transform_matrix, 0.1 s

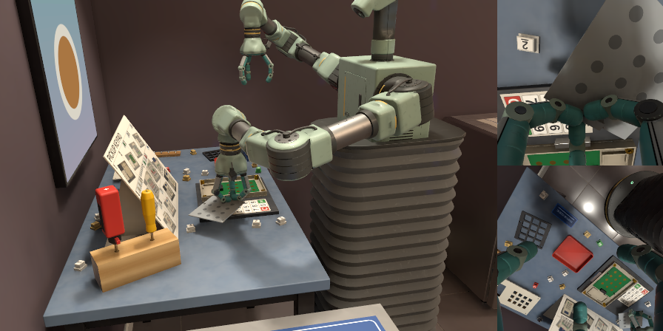R 339 -387 1190, 0 0 -100, -17 99 0, 95, tips 0 -60 147, 46 27 147, -46 26 147. L 491 64 916, 2 -1 -100, 90 43 1, 4, tips 0 13 133, 5 -3 130, -8 -9 132. Base. Camera 606 1184 1446, -14 -93 -35, -99 16 -4
right matrix: -0.986 -0.169 -0.001 0.339 -0.169 0.986 0.001 -0.387 0.001 0.001 -1.000 1.190; gripper: 0.095; thumb: 0.000 -0.060 0.147; index: 0.046 0.027 0.147; middle: -0.046 0.026 0.147
left matrix: -0.435 0.901 0.016 0.491 0.900 0.435 -0.014 0.064 -0.020 0.008 -1.000 0.916; gripper: 0.004; thumb: 0.000 0.013 0.133; index: 0.005 -0.003 0.130; middle: -0.008 -0.009 0.132
base: 0.000 0.000 0.000

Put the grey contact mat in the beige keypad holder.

right matrix: -0.986 -0.169 -0.001 0.339 -0.169 0.986 0.000 -0.387 0.001 0.001 -1.000 1.190; gripper: 0.076; thumb: 0.000 -0.052 0.147; index: 0.036 0.021 0.147; middle: -0.036 0.020 0.147
left matrix: -0.126 0.992 0.023 0.454 0.991 0.127 -0.032 0.010 -0.034 0.018 -0.999 0.918; gripper: 0.000; thumb: 0.000 -0.002 0.120; index: 0.004 -0.004 0.130; middle: 0.003 0.011 0.114
